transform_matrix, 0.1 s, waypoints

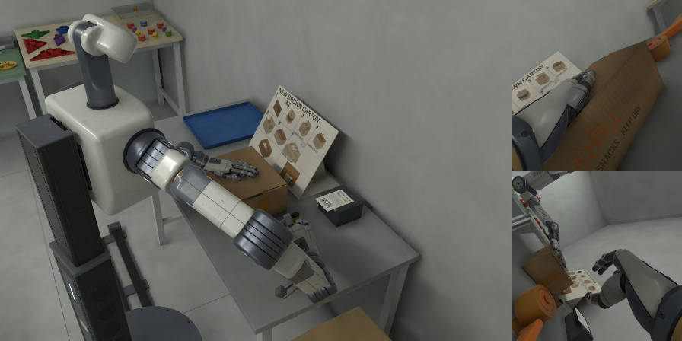R 360 -399 195, 63 63 -46, -4 62 79, 46, tips 15 16 125, 24 77 125, 7 77 125, -10 41 66, -22 39 59. L 474 -3 67, 26 -37 -89, -59 67 -45, 29, tips 51 -105 74, 27 -144 97, 4 -153 102, -18 -145 97, -40 -123 85. Base. Camera -411 -1052 1154, 56 58 -59, 73 -69 0
right matrix: -0.773 -0.044 0.633 0.360 0.477 0.618 0.625 -0.399 -0.419 0.785 -0.456 0.195; gripper: 0.046; thumb: 0.015 0.016 0.125; index: 0.024 0.077 0.125; middle: 0.007 0.077 0.125; ring: -0.010 0.041 0.066; little: -0.022 0.039 0.059
left matrix: -0.767 -0.586 0.260 0.474 -0.640 0.673 -0.371 -0.003 0.042 -0.451 -0.892 0.067; gripper: 0.029; thumb: 0.051 -0.105 0.074; index: 0.027 -0.144 0.097; middle: 0.004 -0.153 0.102; ring: -0.018 -0.145 0.097; little: -0.040 -0.123 0.085
base: 0.000 0.000 0.000

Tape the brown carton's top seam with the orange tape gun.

right matrix: -0.785 -0.209 0.584 0.350 0.279 0.722 0.633 -0.395 -0.554 0.660 -0.508 0.193; thumb: 0.015 0.016 0.124; little: -0.021 0.040 0.059
left matrix: -0.768 -0.608 0.202 0.470 -0.638 0.696 -0.330 -0.001 0.060 -0.383 -0.922 0.050; gripper: 0.024; thumb: 0.049 -0.106 0.075; index: 0.027 -0.143 0.098; middle: 0.004 -0.147 0.109; ring: -0.017 -0.133 0.108; little: -0.040 -0.121 0.088
